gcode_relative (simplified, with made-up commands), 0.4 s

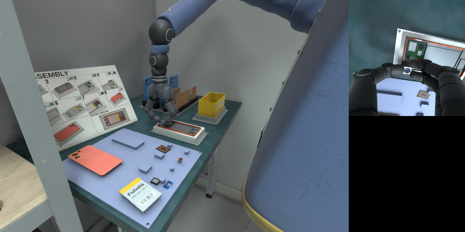R 609 -54 41, -2 0 -100, -93 -36 2, 10, tips 0 -17 158, 15 14 159, -15 18 160. Camera 96 413 366, 62 -67 -39, -73 -68 1

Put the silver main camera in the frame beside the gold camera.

G91 G1 X0.8 Y-6.4 Z-10.2 A0.2 B0.0 C0.2 S0.0
